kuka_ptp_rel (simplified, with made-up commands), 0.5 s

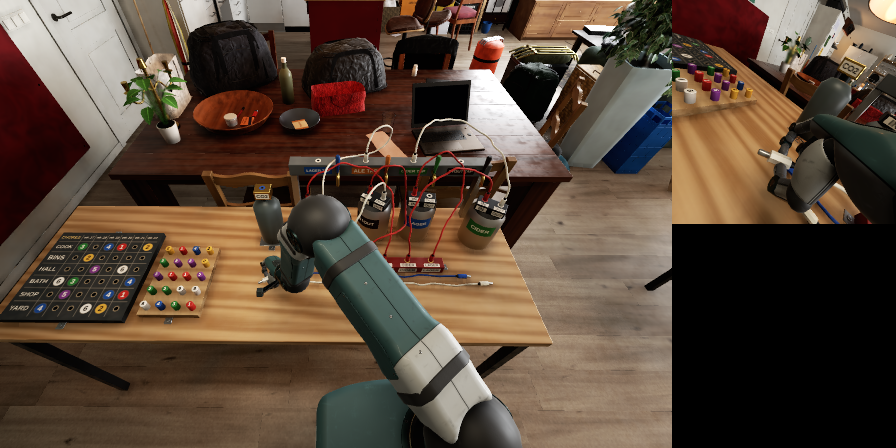R joints -37 64 100 -31 23, 527 384 84, 1 30 -95, 94 32 11, 3, tips 19 34 106, 24 58 108, 7 45 63. Torso joints 801. Base. Camera 18 173 949, 65 -1 -76, -1 -100 0

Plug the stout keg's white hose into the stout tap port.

PTP_REL {A1 5.75, A2 -15.93, A3 15.47, A4 -3.80, A5 -13.31}
GRIP(0.0)
SET_thumb({thumb_x 0.9, thumb_y 12.0, thumb_z -8.4})
SET_index({index_x 2.1, index_y -7.7, index_z -5.6})
